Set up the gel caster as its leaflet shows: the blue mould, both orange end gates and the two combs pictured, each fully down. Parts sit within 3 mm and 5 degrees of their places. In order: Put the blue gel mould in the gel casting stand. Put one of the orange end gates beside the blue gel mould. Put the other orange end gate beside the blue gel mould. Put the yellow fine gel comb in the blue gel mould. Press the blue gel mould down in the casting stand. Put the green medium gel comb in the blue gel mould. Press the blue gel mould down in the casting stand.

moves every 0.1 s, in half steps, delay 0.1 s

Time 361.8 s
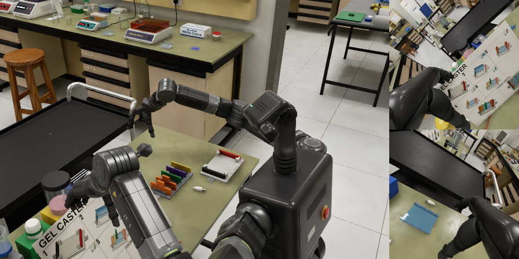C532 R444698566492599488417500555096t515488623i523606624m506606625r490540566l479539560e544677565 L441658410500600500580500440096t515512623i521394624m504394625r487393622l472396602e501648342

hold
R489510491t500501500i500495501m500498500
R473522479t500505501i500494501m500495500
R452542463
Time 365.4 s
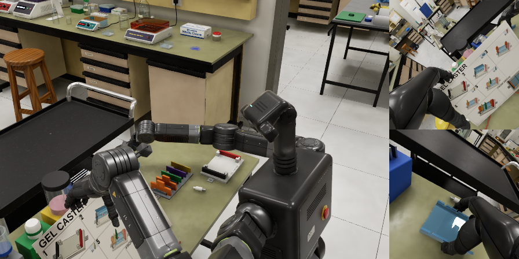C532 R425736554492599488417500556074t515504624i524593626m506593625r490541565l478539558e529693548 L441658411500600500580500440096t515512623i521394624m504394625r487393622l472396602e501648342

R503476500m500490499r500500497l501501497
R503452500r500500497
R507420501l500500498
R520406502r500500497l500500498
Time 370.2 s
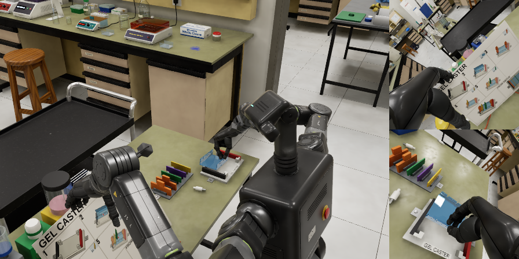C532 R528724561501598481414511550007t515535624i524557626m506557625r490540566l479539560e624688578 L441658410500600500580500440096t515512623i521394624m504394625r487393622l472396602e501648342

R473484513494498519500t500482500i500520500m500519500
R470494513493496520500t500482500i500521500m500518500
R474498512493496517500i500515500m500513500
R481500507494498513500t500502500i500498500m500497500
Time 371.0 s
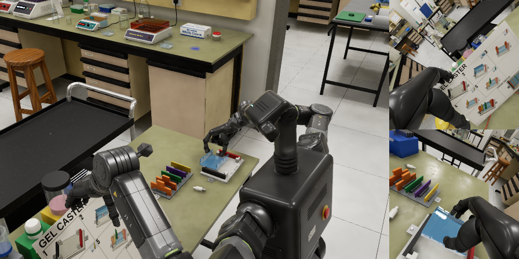C532 R520722564487596475412500547059t515510624i524584626m506584625r490540566l479539560e625688577 L441658411500600500580500440096t515512623i521394624m504394625r487393622l472396602e501648342

Rt500486500i500513500m500514500
hold
hold
hold
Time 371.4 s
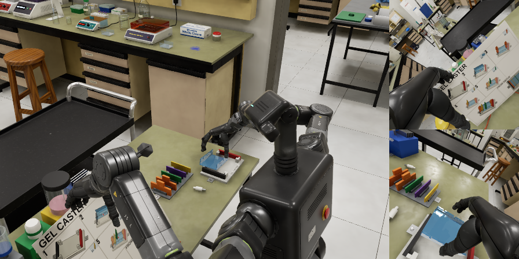C532 R520722564487596475412500547091t515494624i524600626m506600626r490540566l479539560e625688577 L441658410500600500580500440096t515512623i521394624m504394625r487393622l472396602e501648342

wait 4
R499500502
hold
R499500502
hold
hold
R500502500
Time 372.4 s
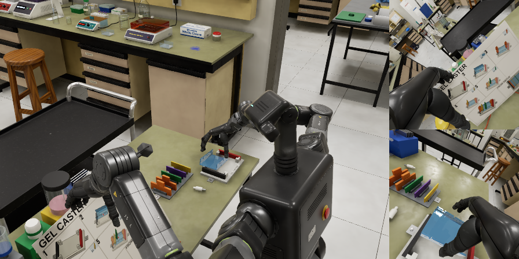C532 R520722564487596475412500547091t515494624i524600626m506600626r490540566l479539560e625688577 L441658411500600500580500440096t515512623i521394624m504394625r487393622l472396602e501648342

R500514500502500501500
R501530498
R503540500
R502538501
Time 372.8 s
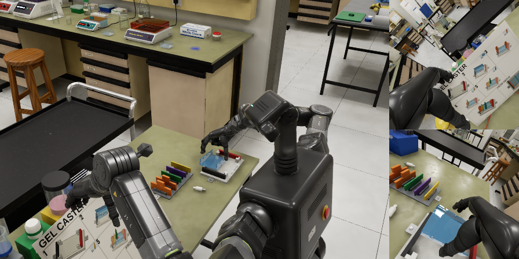C532 R520727564486596475412499547091t515494624i524600626m506600626r490540566l479539560e626689577 L441658410500600500580500440096t515512623i521394624m504394625r487393622l472396602e501648342

R502524501
hold
R500500500
Rt500503500i500498500m500498500
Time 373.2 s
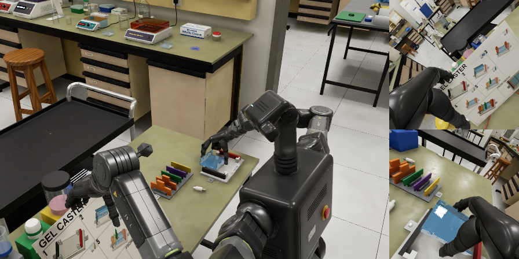C532 R520730564486596475412499547090t515494624i524599626m506600626r490540566l479539560e626690577 L441658410500600500580500440096t515512623i521394624m504394625r487393622l472396602e501648342

Rt500505500i500496500m500496500
Rm500495500
Rt500504500i500497500m500495500
Rt500504500i500497500m500495500
Rt500504500i500497500m500495500
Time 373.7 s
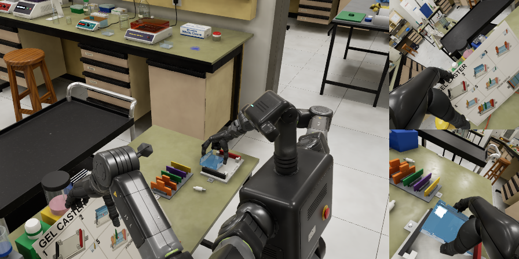C532 R520730564486596475412499548079t515500625i524594626m506594625r490540566l479539560e626690577 L441658410500600500580500440096t515512623i521394624m504394625r487393622l472396602e501648342

Rt500504500i500497500m500495500
Rt500499500i500497500m500500499
Ri500497500m500501500
Rt500504500i500501500m500499500
Rt500512500i499498500m500495500r500500498l500500498
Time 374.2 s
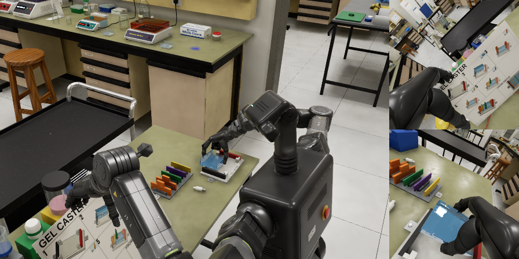C532 R520730564486596475412499547077t515500624i524591626m506593625r490540566l479539560e626690577 L441658411500600500580500440096t515512623i521394624m504394625r487393622l472396602e501648342

Rt501519500i499495500m500491499r500500497
R500496500501500498500t501518500i499491500m500490499l501500497
R500490500502500494500t501518500i500490500m500489499r500500497
R498480499506502490500m500489499r500500497l501501498
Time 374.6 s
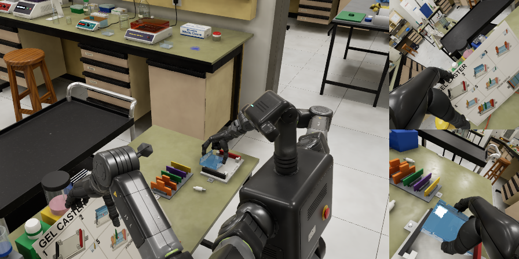C532 R520730564487596476412500547073t515503624i523592625m506591625r490540563l479539557e626690577 L441658411500600500580500440096t515512623i521394624m504394625r487393622l472396602e501648342

R497472500509502484500l500500498
R498466499512502481500t501519500r500500497l500500498
R508472497512502481500
R519482493510502485500r500501497l500501498
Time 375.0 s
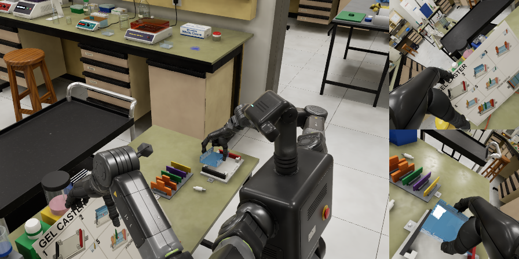C532 R520725564497598482413506549073t515503624i524591625m507591625r490540560l479540555e618690580 L441658410500600500580500440096t515512623i521394624m504394625r487393622l472396602e501648342

R528494490508500488500
R532500488505500491500
R528506493504500493500r500501498l500501498
R519510493
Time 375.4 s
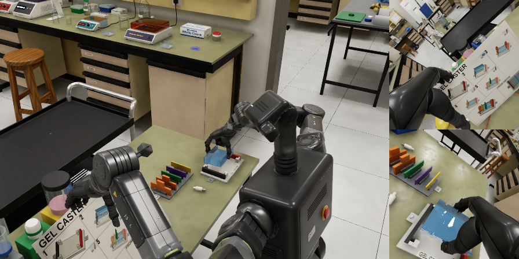C532 R526724562504599487414510550073t515503625i524591625m507591625r490541558l479541553e619689579 L441658411500600500580500440096t515512623i521394624m504394625r487393622l472396602e501648342

R510508498500500497500
R504504498r499501499
hold
hold
